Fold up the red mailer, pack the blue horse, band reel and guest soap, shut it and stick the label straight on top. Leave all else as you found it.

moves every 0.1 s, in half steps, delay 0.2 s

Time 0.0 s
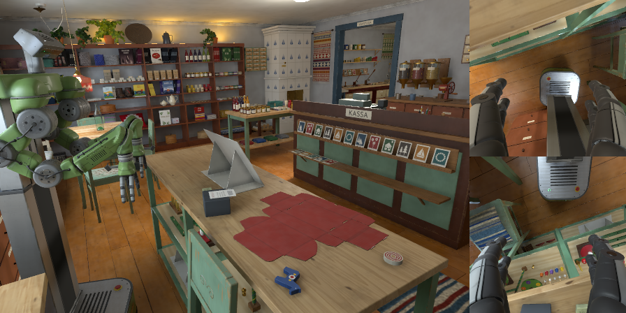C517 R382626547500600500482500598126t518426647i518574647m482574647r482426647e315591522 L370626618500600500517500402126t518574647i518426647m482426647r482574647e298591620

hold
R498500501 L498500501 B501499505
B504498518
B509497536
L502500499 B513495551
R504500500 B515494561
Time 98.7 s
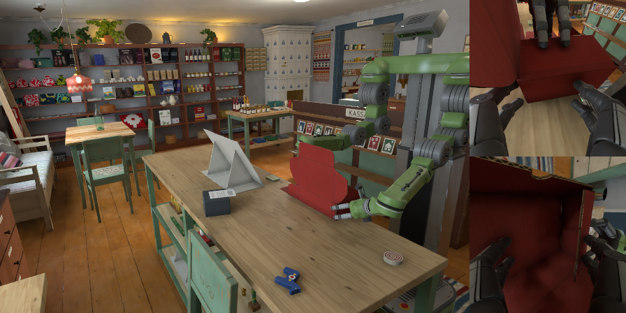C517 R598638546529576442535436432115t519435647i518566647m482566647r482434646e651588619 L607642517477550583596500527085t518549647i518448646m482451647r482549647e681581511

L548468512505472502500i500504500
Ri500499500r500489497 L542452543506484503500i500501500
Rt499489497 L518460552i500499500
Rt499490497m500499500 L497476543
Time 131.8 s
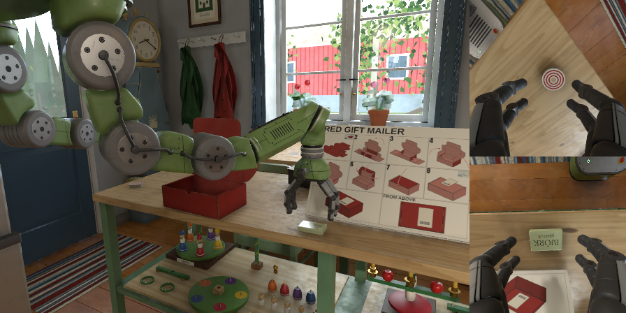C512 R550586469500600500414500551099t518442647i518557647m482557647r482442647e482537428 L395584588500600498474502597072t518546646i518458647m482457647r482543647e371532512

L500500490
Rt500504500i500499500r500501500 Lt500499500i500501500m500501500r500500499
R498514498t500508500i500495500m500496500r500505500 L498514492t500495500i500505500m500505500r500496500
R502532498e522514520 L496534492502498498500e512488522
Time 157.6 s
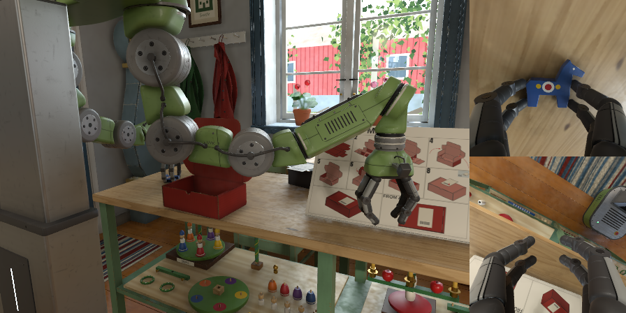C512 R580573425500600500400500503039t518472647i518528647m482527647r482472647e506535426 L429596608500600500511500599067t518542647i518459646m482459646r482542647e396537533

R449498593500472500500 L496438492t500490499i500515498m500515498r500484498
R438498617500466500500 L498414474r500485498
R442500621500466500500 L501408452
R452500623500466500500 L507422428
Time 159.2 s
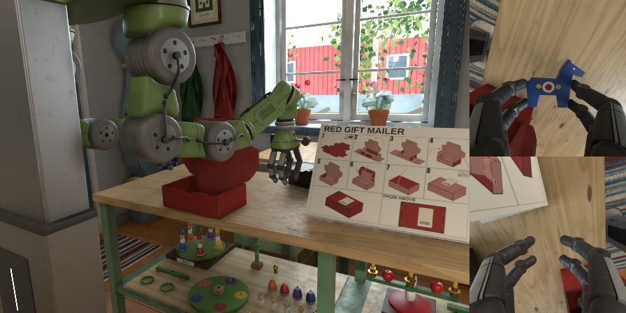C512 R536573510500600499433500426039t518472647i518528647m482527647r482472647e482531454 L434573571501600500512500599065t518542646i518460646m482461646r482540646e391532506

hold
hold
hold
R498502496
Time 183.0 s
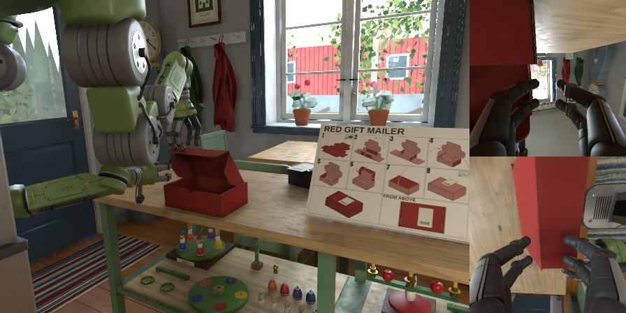C512 R458547529503600506448507415052t518466646i518534646m482534647r482466647e448510449 L433568532529514595405495530026t518521647i518479647m482478646r482521646e342562440

L490480528450510507500
L497486534452516509500
L501496544454524509500
L509508556458532511500
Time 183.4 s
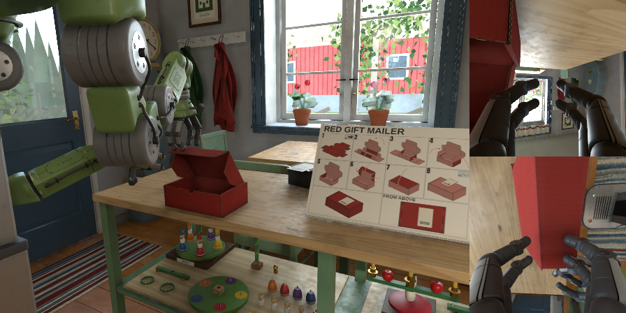C512 R458547529503600506448507415052t518466646i518534646m482534647r482466647e448510449 L428564539528542586405501530026t518521647i518479647m482478646r482521646e348558439

L517516566460536509500
L529522570462538505500
L539528573462538501500
L555536571458536497500
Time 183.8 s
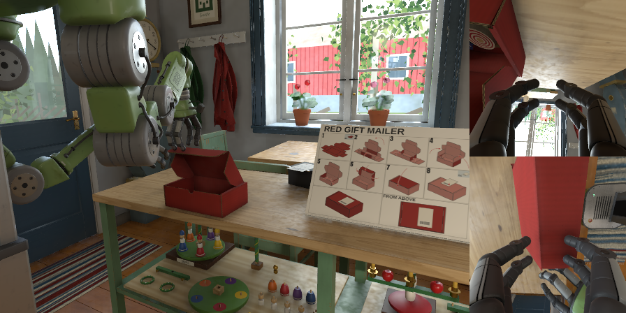C512 R458547529503600506448507415052t518466646i518534646m482534647r482466647e448510449 L431566553541571558414507551026t518521647i518479647m482478646r482521646e366552458

L567540569456530491500
L571542563458522489500
L569546555462516487500
L574544531466512489500
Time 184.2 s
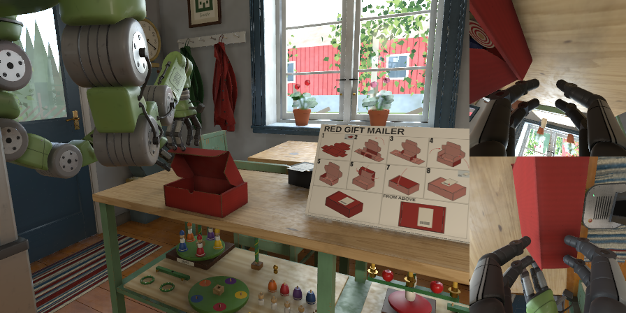C512 R458547529503600506448507415052t518466646i518534646m482534647r482466647e448510449 L441573566552581527428524565026t518521647i518479647m482478646r482521646e375545479

L584542495470508494500
L589536461476504498500
L581524439486500498500
L563514433494500500500
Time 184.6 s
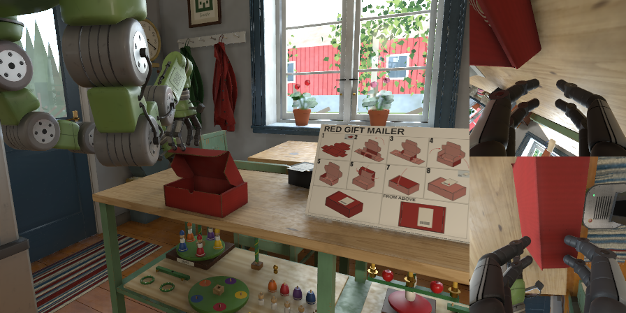C512 R458547530503600506448507415052t518466646i518534646m482535647r482466647e448510449 L457582574559581500437546563026t518521647i518479647m482478646r482521646e385533501

L541506437
L523502454
hold
hold
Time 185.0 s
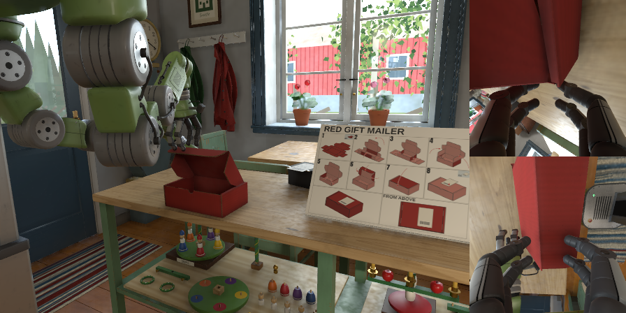C512 R458547529503600506448507415052t518466646i518534646m482534647r482466647e448510449 L471585563559581494438550561026t518521647i518479647m482478646r482521646e391533497

hold
hold
hold
L498500492
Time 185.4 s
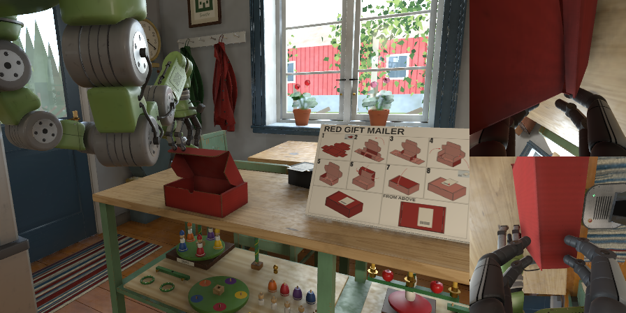C512 R458547529503600506448507415052t518466646i518534646m482535647r482466647e448510449 L472586561559580494438550560026t518521647i518479647m482478646r482521646e391534496

L498502492
hold
L498502494
hold
hold
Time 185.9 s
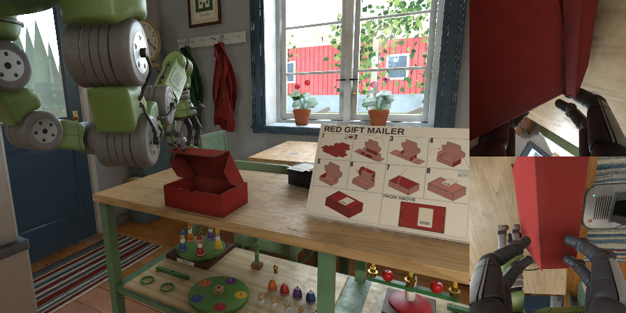C512 R458547529503600506448507415052t518466646i518534646m482534647r482466647e448510449 L473586561559580494438550560026t518521647i518479647m482478646r482521646e391534496

R492520490500502500500 L494500490
R486538486500504500500 L492500488
R488548486 L494500488
R494546492502502498500 L496500492500500498500
R498546496508500494500
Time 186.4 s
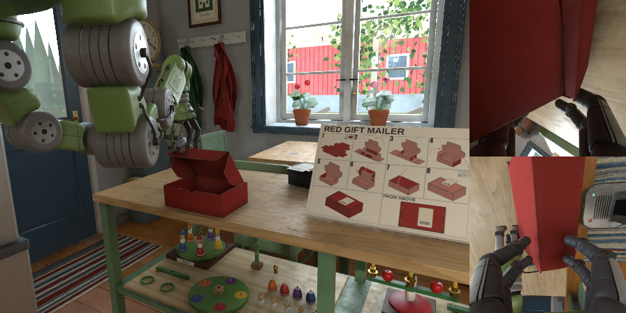C512 R457551529503600506446506416052t518466646i518534646m482534646r482466647e447512448 L472586560559580494438550560026t518521647i518479647m482478646r482521646e391535495

R500546498512500492500
R502548500514500492500m500500501
R504548502514500492500
R502550498516500488500i500499501
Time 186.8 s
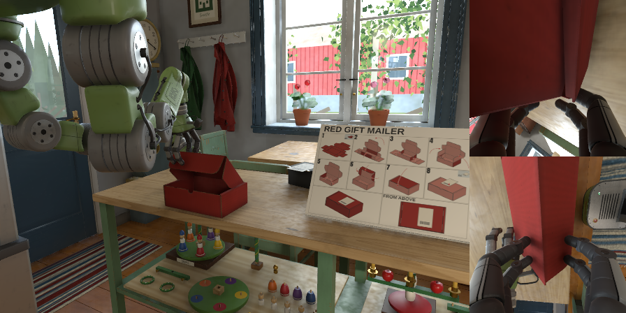C512 R456561529507599511446513417053t518466646i518535646m482535646r482466647e446523444 L472586560560580494438550560026t518521647i518479647m482478646r482521646e391535495

R496550492518500486500m500498500
R492546484524500484500m500497500
R490536480526500484500t500501500i500497500r500502500e493564462 Le516482526
R492524484516500488500t500507499i500490498m500489498r500510498
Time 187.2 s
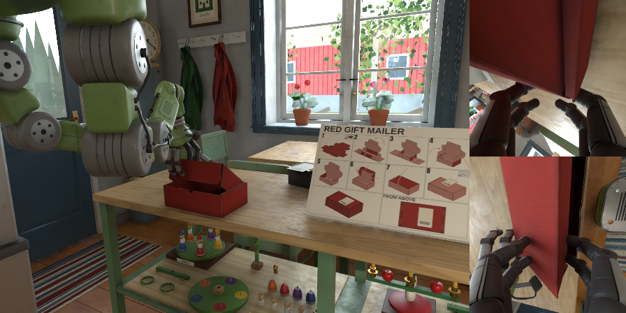C512 R457569529513597521448525419056t518465646i518537647m482537647r482465647e445532439 L472586560560580494438551560026t518521647i518479647m482478646r482521646e391535495

Rm500490498
Ri500492498m500491498
R498506496500500500500t500506499i500495499m500494499r500509499
hold
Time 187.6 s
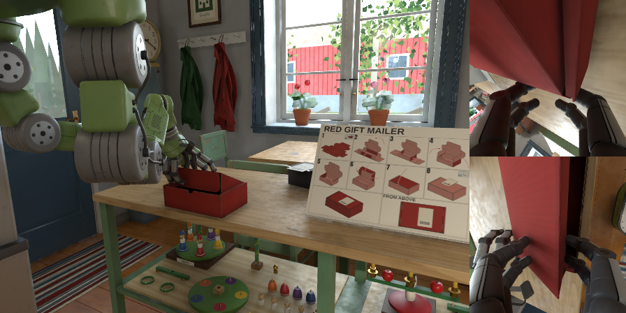C512 R456573527521592533450539423052t518465646i518534646m482534647r482466646e443541431 L472586560560580494438550560026t518521647i518479647m482478646r482521646e391535495

hold
R496508490498500502500t500504500i500497500m500496500r500506500
R492510486496500504500t500501500i500499500m500499500r500502500
R488506482486500510500t500499500i500501500m500501500r500499500 L498500494
